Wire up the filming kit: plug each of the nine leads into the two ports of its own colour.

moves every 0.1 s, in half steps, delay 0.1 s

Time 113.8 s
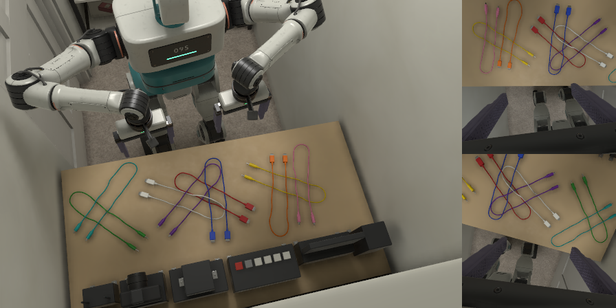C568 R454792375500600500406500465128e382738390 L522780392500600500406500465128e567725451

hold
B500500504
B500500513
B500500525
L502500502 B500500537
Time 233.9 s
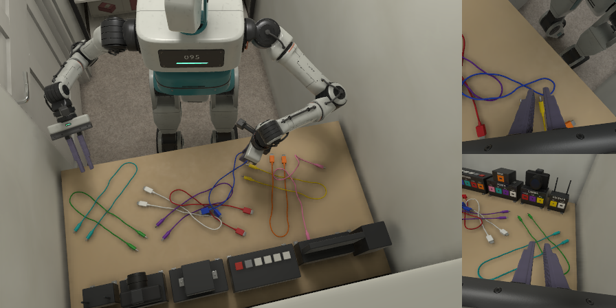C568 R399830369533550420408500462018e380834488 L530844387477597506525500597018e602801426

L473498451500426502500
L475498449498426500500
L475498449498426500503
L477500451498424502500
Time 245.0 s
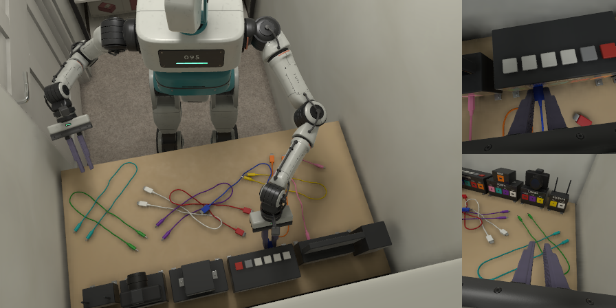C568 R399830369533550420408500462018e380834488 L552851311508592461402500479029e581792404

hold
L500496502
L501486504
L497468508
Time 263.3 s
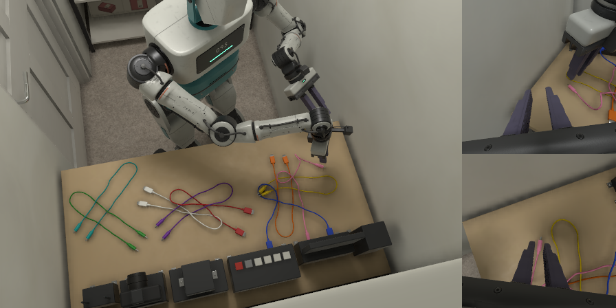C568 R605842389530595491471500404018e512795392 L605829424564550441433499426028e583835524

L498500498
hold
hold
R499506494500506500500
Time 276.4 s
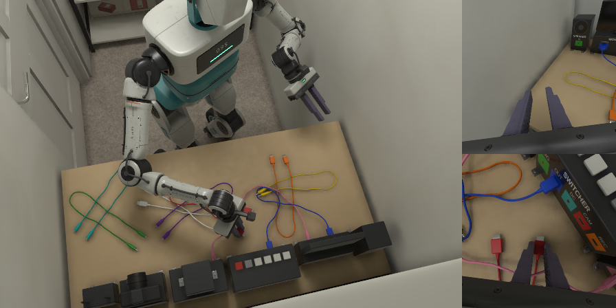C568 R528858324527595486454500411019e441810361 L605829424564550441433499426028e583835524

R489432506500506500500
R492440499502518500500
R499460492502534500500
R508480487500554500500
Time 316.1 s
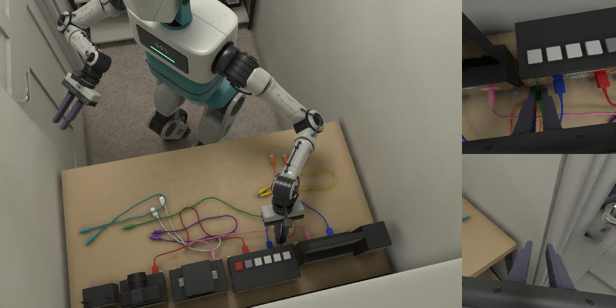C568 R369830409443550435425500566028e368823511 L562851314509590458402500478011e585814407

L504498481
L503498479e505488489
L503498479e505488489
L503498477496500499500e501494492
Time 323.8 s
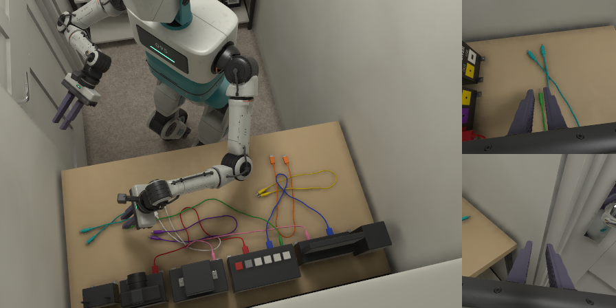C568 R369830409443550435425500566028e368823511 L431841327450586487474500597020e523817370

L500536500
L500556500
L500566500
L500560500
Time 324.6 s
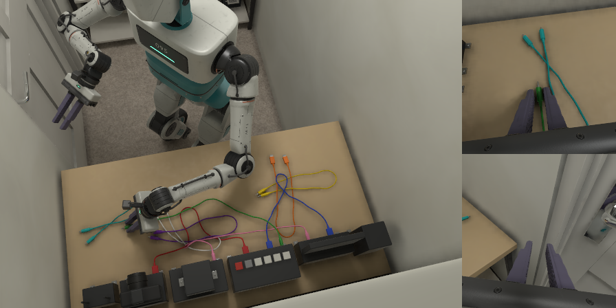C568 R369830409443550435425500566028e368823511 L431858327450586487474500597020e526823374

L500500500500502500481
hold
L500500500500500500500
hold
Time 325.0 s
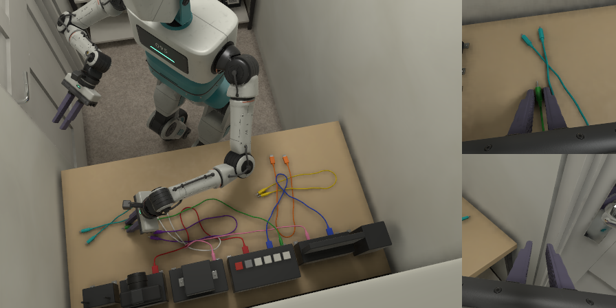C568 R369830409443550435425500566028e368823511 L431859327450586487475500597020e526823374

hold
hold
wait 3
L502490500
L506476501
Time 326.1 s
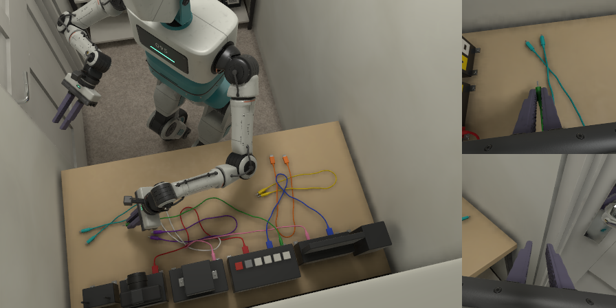C568 R369830409443550435425500566028e368823511 L436846328451586485472500596010e529819372

L587480504500482502500
L610494506502476502500
L622500508502472500500e606504536
L626502507502472500500e607498544
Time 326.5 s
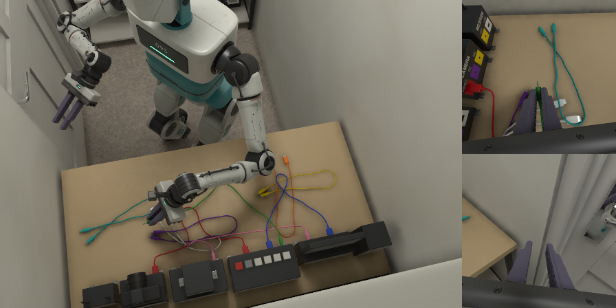C568 R369830409443550435424500566028e368823511 L459843330453585477456500590010e549820377

L628502507500472500500
L624502506500472500500
L602502505502476498500
L577502504502482498500
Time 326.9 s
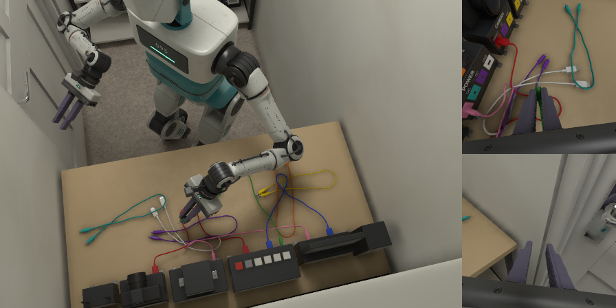C568 R369830409443550435424500566028e367823511 L484843331458585468439500579010e571817389

L567502501500484500500
L569502503500484500500e531510548
L591502504500480500500e529520565
L616502505500474500500e529526583
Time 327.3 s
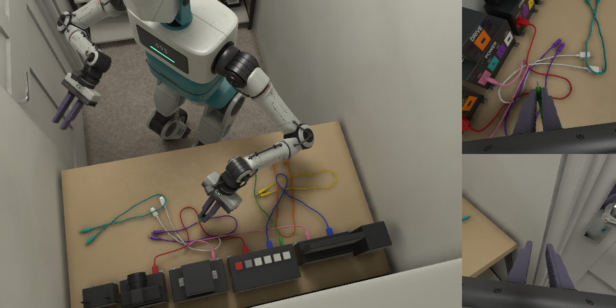C568 R369830409443551435425500566028e367823511 L501843332462585463429499571010e578819401

L630502507500470498500e522528590
L632502509500470498500
L630504509502470498500
L630504507502470498500
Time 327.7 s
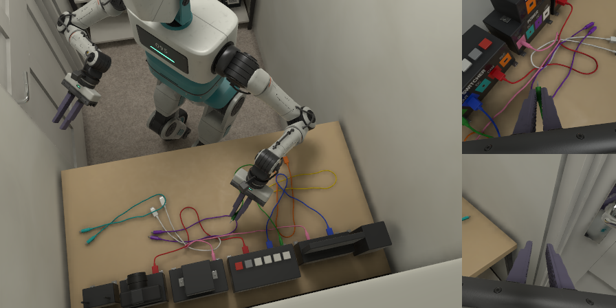C568 R369830409443550435425500566028e367823511 L529843334471585455416499554010e582824420

L632502507500470498500
L632502509500470500500
L630504509500470500500
L630504509500470498500
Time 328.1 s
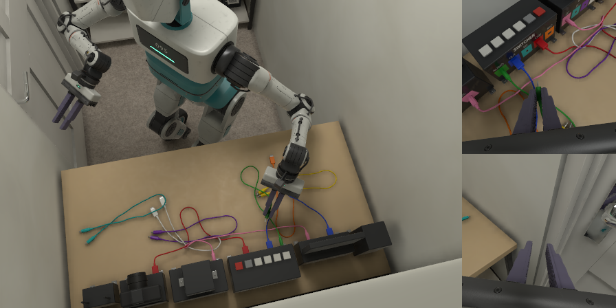C568 R369830409443550435425500566028e367823511 L558843336481584450406499534010e582826433

L632502509500470498500
L632502509500470500500
L630502509500470500500
L630502509500470498500
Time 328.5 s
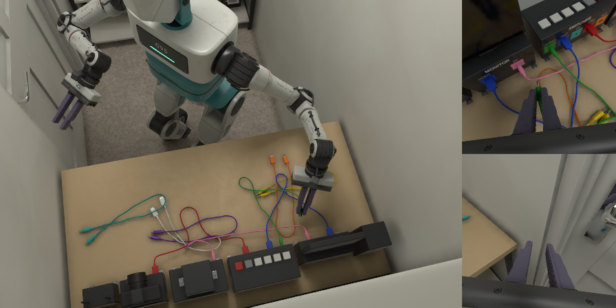C568 R369830409443550435425500566028e367823511 L587844338492584447401499512010e582825438

L630502509500470498500
L630502509500470498500
L626502509500470498500
L618506506500472498500
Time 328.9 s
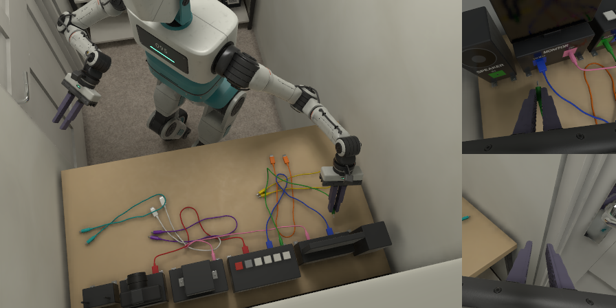C568 R369830409443550435425500566028e367823511 L615844341504584447400499490010e585822437

L592522496500478498500
L565538485500486498500
L537534475
L514520472
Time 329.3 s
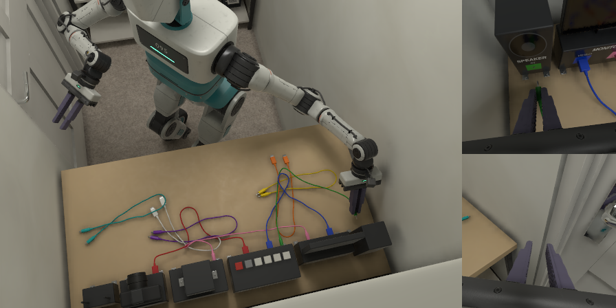C568 R369830409443550435425500566028e367823511 L631850338511584447402499479010e586821433

L504508483500498498500
hold
hold
hold
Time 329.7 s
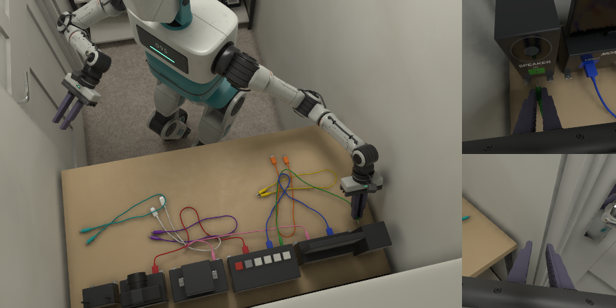C568 R369830409443550435425500566028e367823511 L631851336512584447402500478010e586821432

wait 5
L500500498
L499500494
L501498490
L502496486
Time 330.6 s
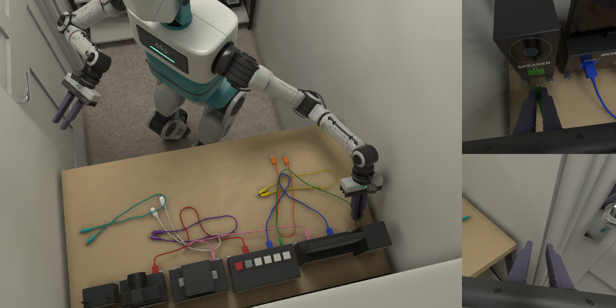C568 R369830409443550435425500566028e367823511 L631851335512584447402500478010e587820431

L502496484498502500500
L504496483
L504498485500500500500
L502500486
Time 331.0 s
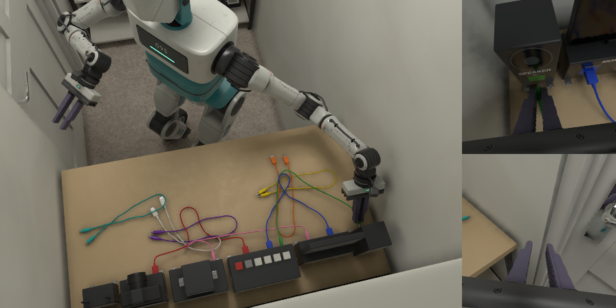C568 R369830409443550435425500566028e367823511 L632850332511584447402500479010e587819428

L502500484
L504500483
L504498483
L503498479
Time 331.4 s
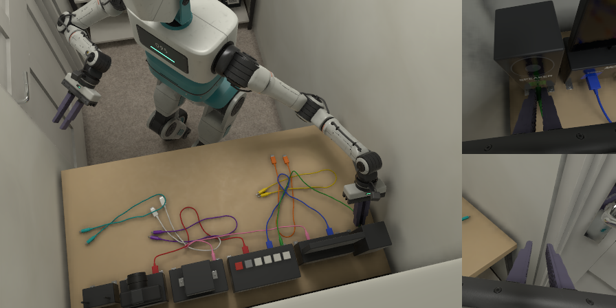C568 R369830410443550435425500566028e367823511 L632850329511585448402500479010e588817425

L503498477
L505498475
L504498473
L504498473
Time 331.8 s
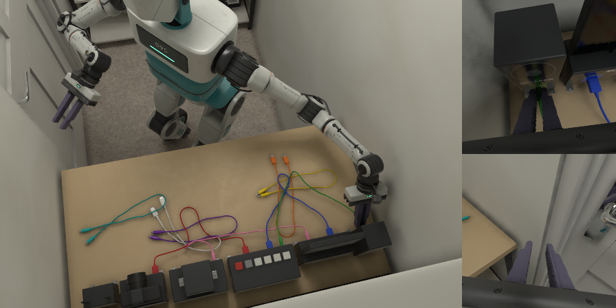C568 R369830410443550435425500566028e367823511 L633850328511585449402499479010e589816423

hold
hold
hold
L502498486
L501500494
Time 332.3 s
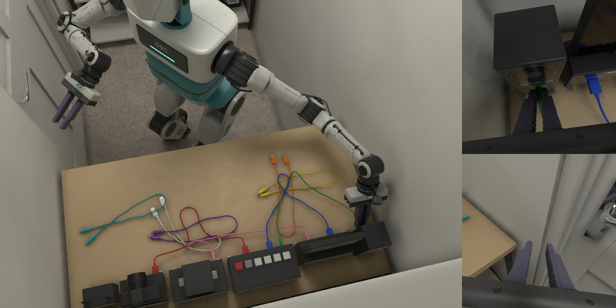C568 R369830410443550435425500566028e367823511 L633850328511586449402500479010e589816423

L500500498
L498500502
hold
hold
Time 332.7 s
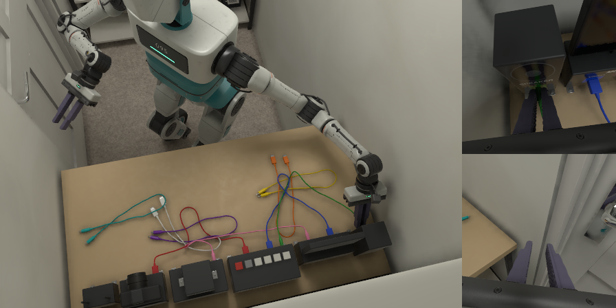C568 R369830409443550435425500566028e368823511 L633850328512584447402500479010e588817424

hold
L498500502500500500510
L498500502500500500509
hold
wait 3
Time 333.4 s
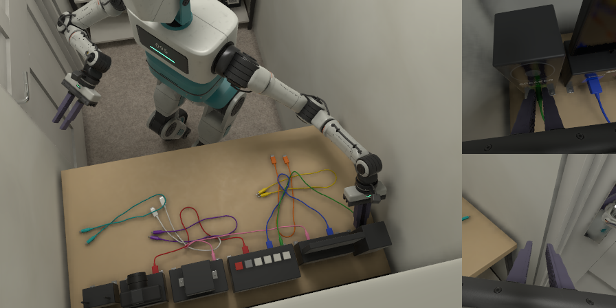C568 R369830409443550435425500566028e367823511 L632850328512584447402500479019e588817425

L500496502
L499484504
L495466509500502500500
L490446513500504500500
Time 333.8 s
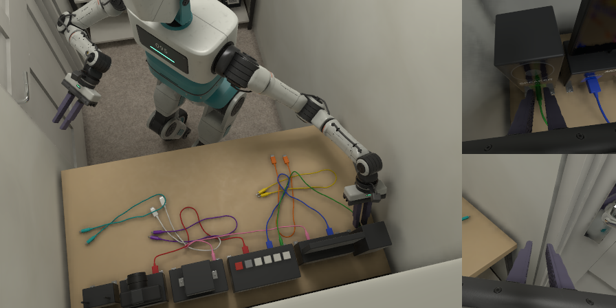C568 R369830409443550435425500566028e367823511 L632848329511584447402500479019e588817425

L469446510500510500500
L440462502500518500500
L411484496500528502500
L386496491500536502500
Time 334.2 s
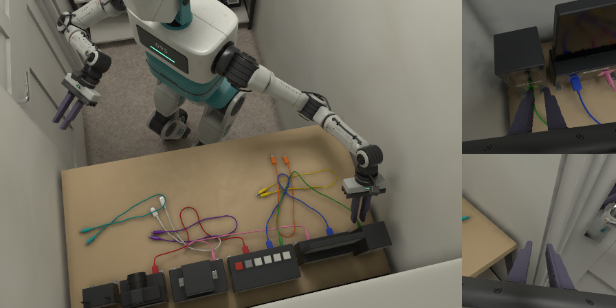C568 R369830409443550435425500566028e368823511 L623838330506584446401500489019e589817426

L373502489500540500500
L367502487500542500500e496506501
L367502489502542502500
L367502489502544502500
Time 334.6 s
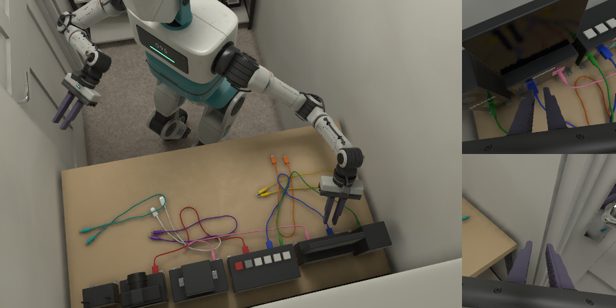C568 R369830409443551435425500566028e367823511 L595838328491584447402501519019e587819427

L367502489500544502500
L367502489500542502500
L368502491500542500500
L368502491500544500500
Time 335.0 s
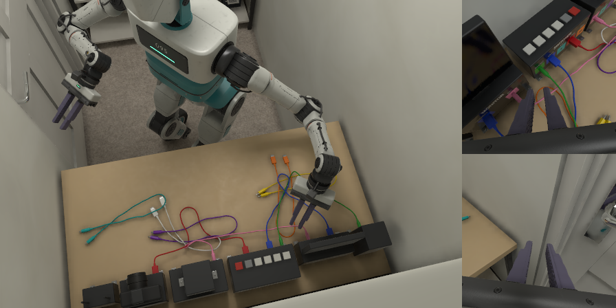C568 R369830409443550435425500566028e368823511 L566839325475585453413500549019e587818421

L370500491500544502500
L370502491500542502500
L370502491500542500500
L370500493500542500500
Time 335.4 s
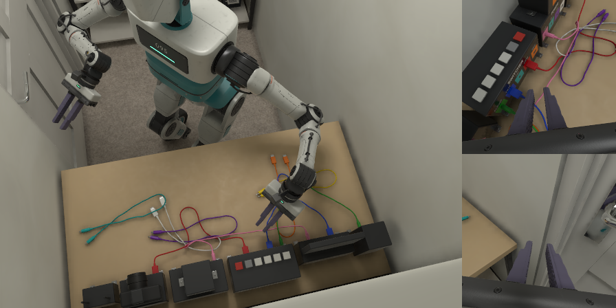C568 R369830409443550435425500566028e368823511 L537839324461585464433500574019e586814409

L386500493500538502500e496458438
L414500493500528502500e497460450
L433500495498522502500
L435500495498522502500
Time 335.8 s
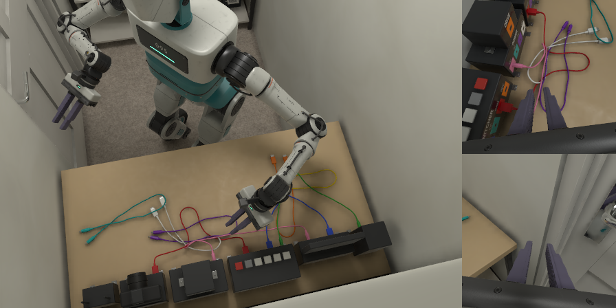C568 R369830409443551435425500566028e367823511 L515840322454585476453500588019e585805397

L435500495500522500500
L437498496500520500500
L437498496498520502500
L439500494498520502500
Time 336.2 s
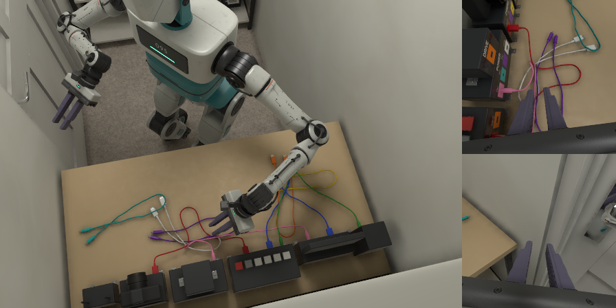C568 R369830409443550435425500566028e367823511 L501840322451586484468500595019e582796387

L439500494500520500500
L437500494500520500500
L435502497500520502500
L435502497500520502500
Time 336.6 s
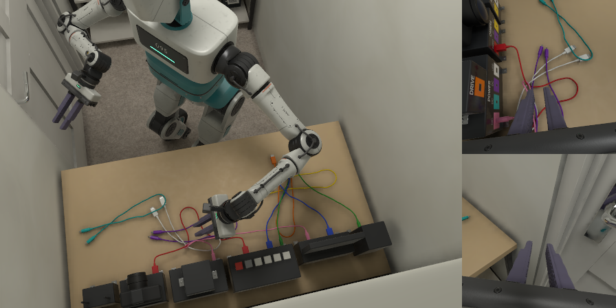C568 R369830409443551435425500566028e367823511 L487840321449586492484500599019e571801378

L423500496498524500500
L398500495498534498500
L388502495500538498500
L397500496500534500500
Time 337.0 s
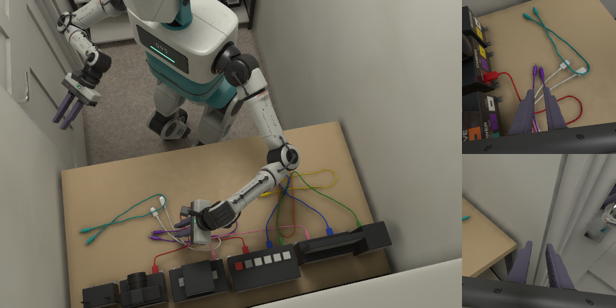C568 R369830409443550435425500566028e368823511 L468840320448586503506500600019e549806368

L423498496498524500500
L457500498498514500500
L482500498
hold
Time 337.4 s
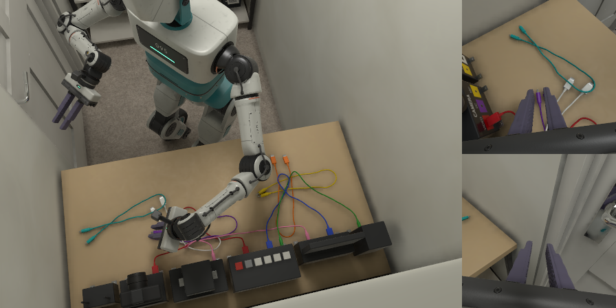C568 R369830409443550435425500566028e367823511 L454840319450586512523500597019e536805364

hold
hold
hold
hold
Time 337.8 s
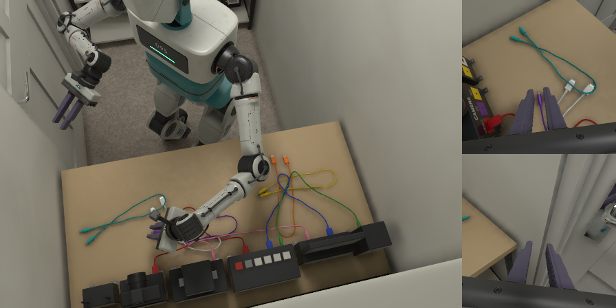C568 R369830409443550435425500566028e367823511 L453840319450586511522500598019e536805364

L502500498
hold
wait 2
L488504502
L476510503
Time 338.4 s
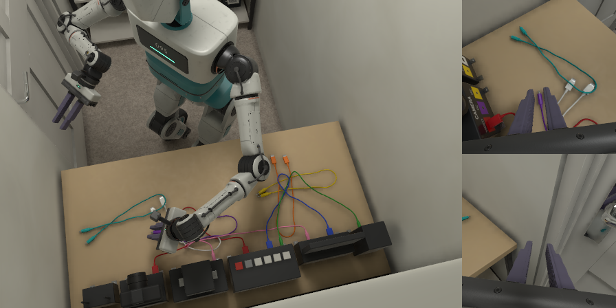C568 R369830409443550435425500566028e367823511 L453840319450586511522500598019e535805364

L464528505500498500500
L462546505500496500500
L476564503
L492568501
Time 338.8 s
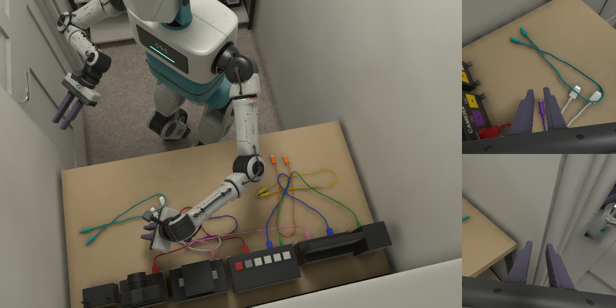C568 R369830409443551435425500566028e367823511 L446848320450586510520500598019e531809365

L500554500
L502534500
L504516499
L510506499
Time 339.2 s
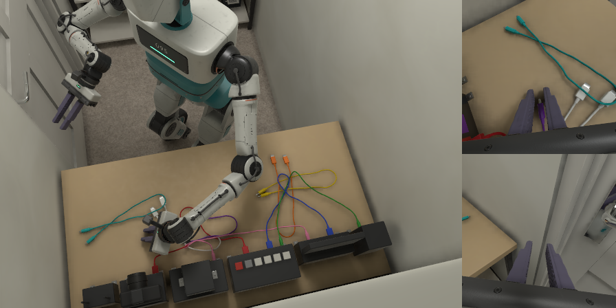C568 R369830409443550435425500566028e367823511 L446858320449586510520500598019e531812367

L518500496
L526498495
L529498494
L527500494
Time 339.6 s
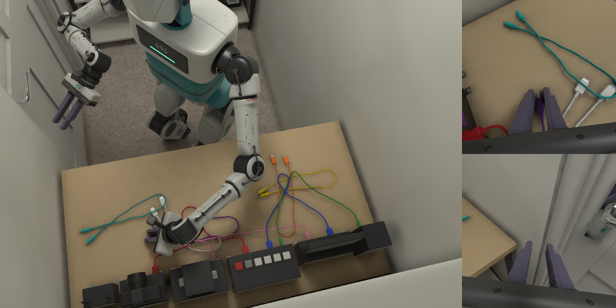C568 R369830409443550435425500566028e367823511 L450858319449586510520500598019e535812367

L518500498
L508500499
hold
L502500500
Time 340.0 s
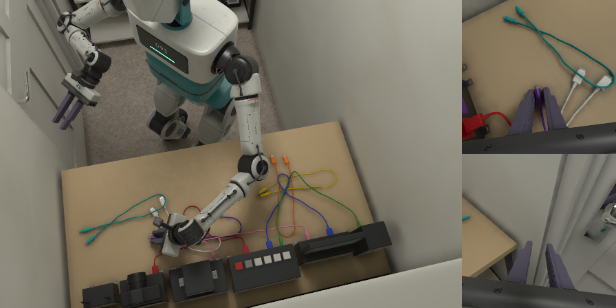C568 R369830409443550435425500566028e367823511 L454858318449586510520500598019e536812368

hold
hold
L500500500500500500481
hold
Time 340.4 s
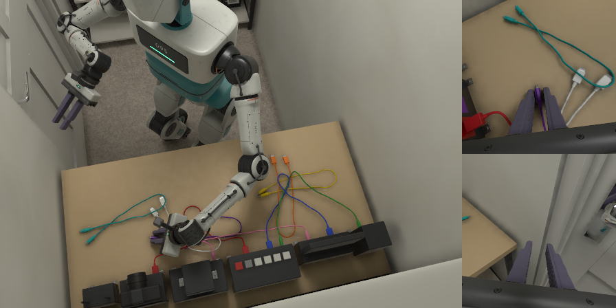C568 R369830409443550435425500566028e367823511 L454858318449586510520500598019e537812368

hold
hold
hold
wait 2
L502490500
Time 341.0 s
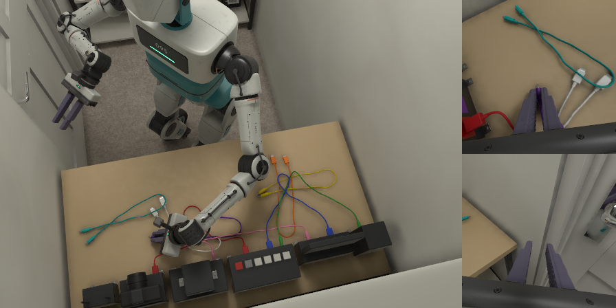C568 R369830409443550435425500566028e367823511 L454858318449586510520500598011e537812368

L504476499
L510452497
L514434496500496500500
L517438494500484500500
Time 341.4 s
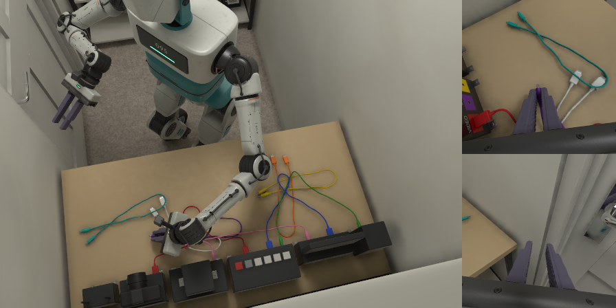C568 R369830409443550435425500566028e367823511 L456849318449586509519501598011e538809366

L517456492502470500500
L520478487502450500500
L524492483500434500500
L528500484500426500500
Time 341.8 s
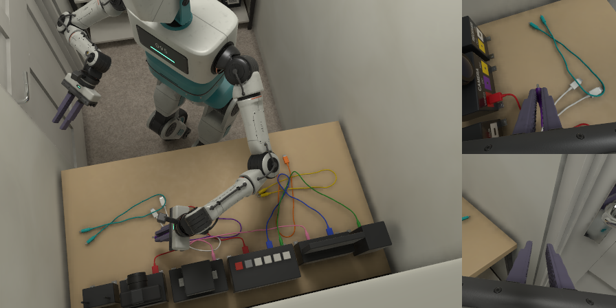C568 R369830409443551435425500566028e367823511 L460843315450586491483501599011e547809369

L530500484500424500500
L532502484500424500500
L532500484502424500500
L534500485502422500500
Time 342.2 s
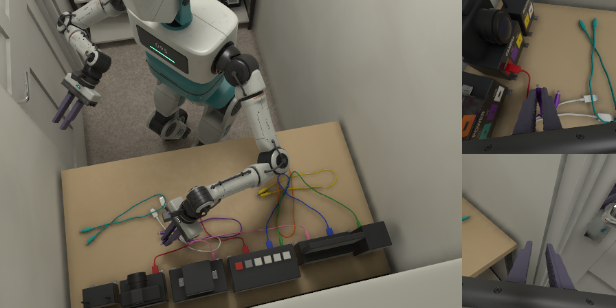C568 R369830409443550435425500566028e367823511 L467843311462586465432500574011e553811372

L537502487500422500500
L537502489500422500500
L537502491500422500500
L535500491500424500500
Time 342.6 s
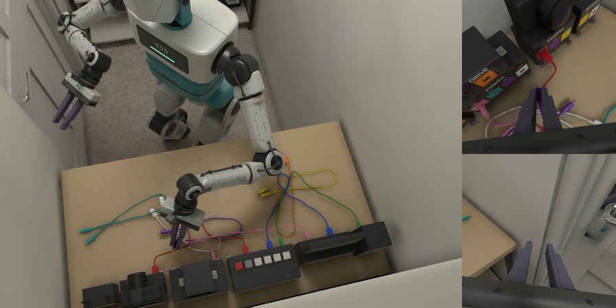C568 R369830409443551435425500566028e367823511 L475843309488586450403500523011e546815372

L535504491500430500500
L528522486500446500500
L521536479500464498500
L515532474500482500500
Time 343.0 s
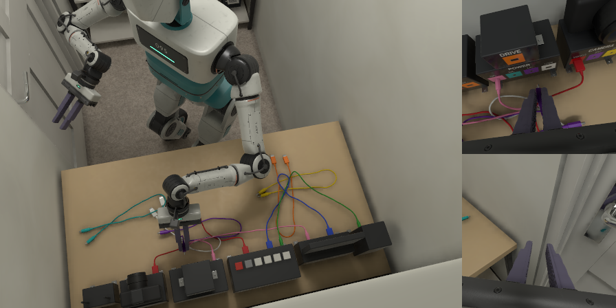C568 R369830409443550435425500566028e367823511 L482847306510586449402501482011e537817371

L508520473500494500500
L506510483
hold
hold
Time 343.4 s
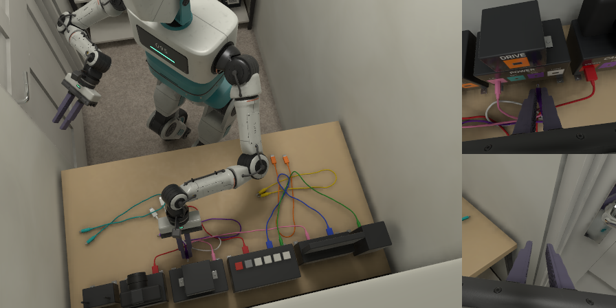C568 R369830409443550435425500566028e367823511 L483850302511586450402501479011e537817371

hold
hold
hold
L498500500
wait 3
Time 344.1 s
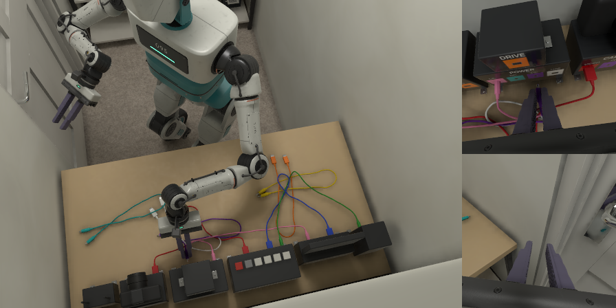C568 R369830409443550435425500566028e367823511 L483850302511586450402501479011e536817371

hold
L501500496498500502500
L505500489
L508498487496500501500
L506498485
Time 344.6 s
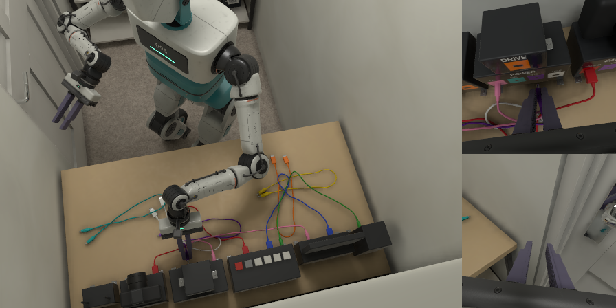C568 R369830409443550435425500566028e367823511 L484850300511585448402499479011e537817371

L504500485
L504500485
L502498486
L502498484
